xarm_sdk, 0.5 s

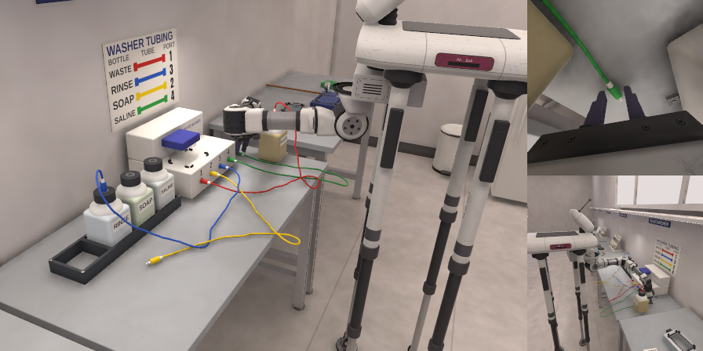R 697 -331 28, 23 -14 -96, 51 86 0, 32. Base. Camera 183 1409 823, 20 -87 -45, -97 -25 4
arm.set_servo_cartesian([697.4, -331.2, 28.3, -180.0, 15.8, 149.5])
arm.set_gripper_position(244)
base.move(0.0, 0.0, 0.0)

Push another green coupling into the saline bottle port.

arm.set_servo_cartesian([698.6, -332.3, 12.3, -180.0, 15.9, 149.5])
arm.set_gripper_position(0)
base.move(0.2, 0.0, 0.0)
